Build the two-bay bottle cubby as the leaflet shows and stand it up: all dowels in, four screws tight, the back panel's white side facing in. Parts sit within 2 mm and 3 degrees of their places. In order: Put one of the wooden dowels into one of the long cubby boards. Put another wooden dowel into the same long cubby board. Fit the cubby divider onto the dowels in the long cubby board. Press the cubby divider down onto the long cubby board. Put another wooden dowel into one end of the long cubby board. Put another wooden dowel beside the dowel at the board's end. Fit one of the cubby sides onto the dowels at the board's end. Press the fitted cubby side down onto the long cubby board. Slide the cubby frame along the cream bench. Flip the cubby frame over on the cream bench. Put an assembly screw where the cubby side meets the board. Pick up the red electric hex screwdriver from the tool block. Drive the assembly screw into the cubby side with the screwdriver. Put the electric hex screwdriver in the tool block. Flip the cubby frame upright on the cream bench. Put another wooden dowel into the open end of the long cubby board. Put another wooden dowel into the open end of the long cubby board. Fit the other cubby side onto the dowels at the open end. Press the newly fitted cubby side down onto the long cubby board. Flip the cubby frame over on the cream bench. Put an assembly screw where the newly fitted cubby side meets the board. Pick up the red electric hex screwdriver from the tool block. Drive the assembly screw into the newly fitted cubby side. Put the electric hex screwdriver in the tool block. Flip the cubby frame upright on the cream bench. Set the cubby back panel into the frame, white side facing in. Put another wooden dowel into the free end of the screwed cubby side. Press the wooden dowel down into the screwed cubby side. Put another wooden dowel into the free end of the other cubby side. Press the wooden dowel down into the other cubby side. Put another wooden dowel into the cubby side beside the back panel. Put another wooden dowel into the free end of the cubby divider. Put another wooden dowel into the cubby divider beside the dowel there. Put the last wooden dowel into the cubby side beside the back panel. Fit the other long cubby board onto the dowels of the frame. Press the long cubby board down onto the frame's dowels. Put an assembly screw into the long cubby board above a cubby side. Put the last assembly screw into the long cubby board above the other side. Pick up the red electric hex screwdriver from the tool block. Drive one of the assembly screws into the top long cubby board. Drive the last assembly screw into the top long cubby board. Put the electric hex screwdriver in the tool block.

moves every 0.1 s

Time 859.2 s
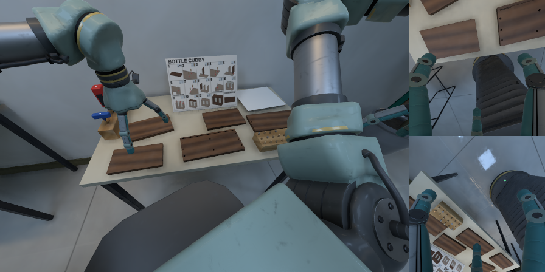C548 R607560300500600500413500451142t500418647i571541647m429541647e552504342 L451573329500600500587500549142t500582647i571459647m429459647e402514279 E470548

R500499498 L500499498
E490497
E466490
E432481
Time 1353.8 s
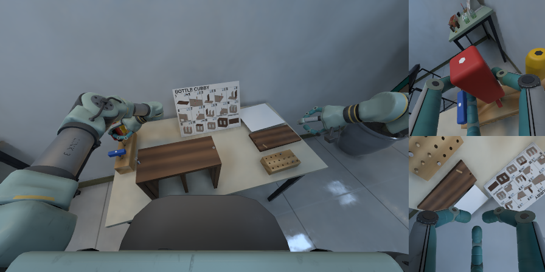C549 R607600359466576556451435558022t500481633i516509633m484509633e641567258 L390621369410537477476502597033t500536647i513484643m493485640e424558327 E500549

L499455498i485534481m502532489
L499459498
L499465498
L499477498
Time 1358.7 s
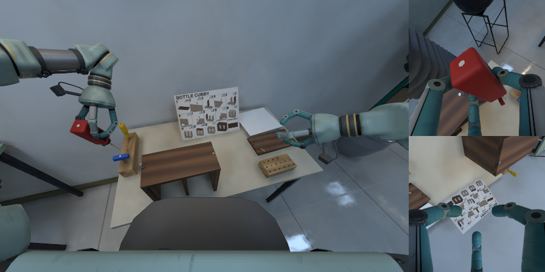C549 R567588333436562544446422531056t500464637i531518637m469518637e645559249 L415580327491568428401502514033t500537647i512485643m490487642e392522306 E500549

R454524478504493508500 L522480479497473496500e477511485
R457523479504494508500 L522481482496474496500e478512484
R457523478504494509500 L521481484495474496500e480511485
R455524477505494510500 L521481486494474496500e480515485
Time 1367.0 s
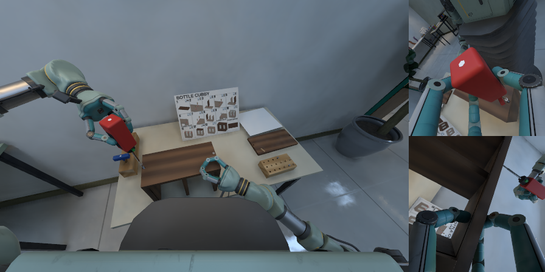C549 R499619320414500551500400500010t500481633i505508631m493508630e601629243 L444570320575542448441507420033t500537647i512485643m490487642e369544287 E500549

L501501499
Rt500525478i483478477 L501502499
hold
L501503499
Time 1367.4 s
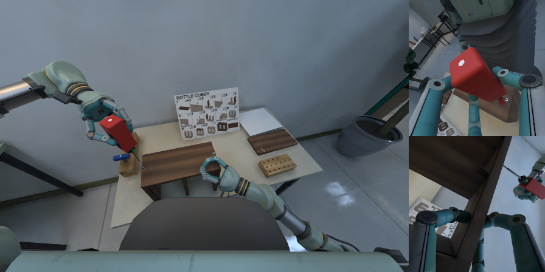C549 R499619320414500551500400500010t500481633i505508631m493508630e601629243 L444570320575542448441507420033t500537647i512485643m490487642e369544287 E500549

L501504499
Rt500525477i484477478 L501504499
L501504499
hold
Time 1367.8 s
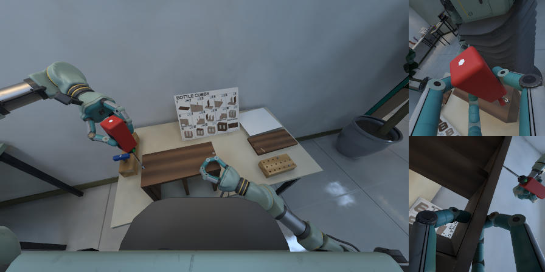C549 R499619320414500551500400500010t500481633i505508631m493508630e601629243 L444571320575542448441507420033t500537647i512485643m490487642e369545288 E500549

L501504499
hold
Ri485477479 L500505499
hold
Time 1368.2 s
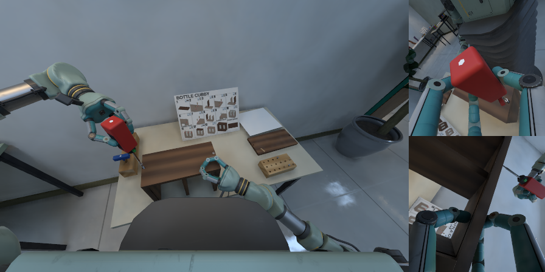C549 R499619320414499551501400500010t500481633i505508631m493508630e601629243 L444571320575542449441507420033t500538647i512485643m490487642e369545288 E500549

L500505499
hold
L501505499
Rt499525476i486476480
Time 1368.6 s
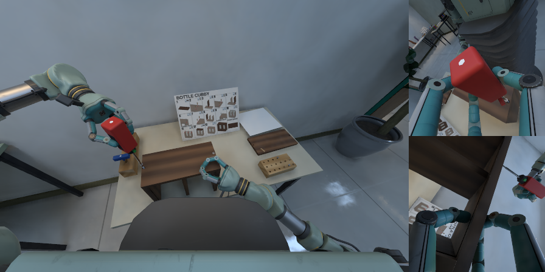C549 R499619320414499551501400500010t500481633i505508631m493508631e601629243 L444572320575542449441507419033t500538647i512485643m490487641e369545287 E500549

hold
L500505499
hold
hold
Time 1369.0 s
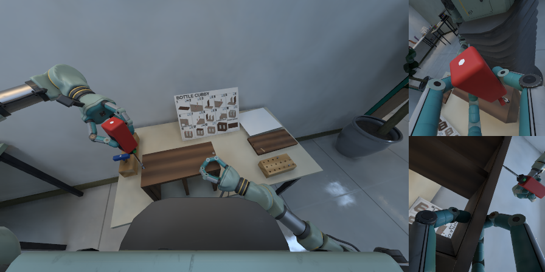C549 R499619320414499551501400500010t500481633i505508631m493508630e601629243 L444572320575542449441507419033t500538647i512485643m490487642e369545287 E500549

Rt499526476i487476481m521484474 L501505499
hold
hold
hold
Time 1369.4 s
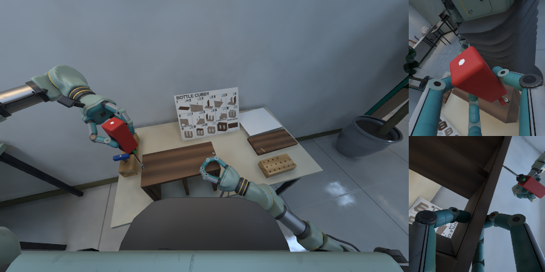C549 R499619320414499551501400500010t500481633i505508631m493508631e601629243 L444573321575542449442507419033t500538647i512485643m490487642e369546287 E500549

hold
Rt499526475i488476482
hold
hold
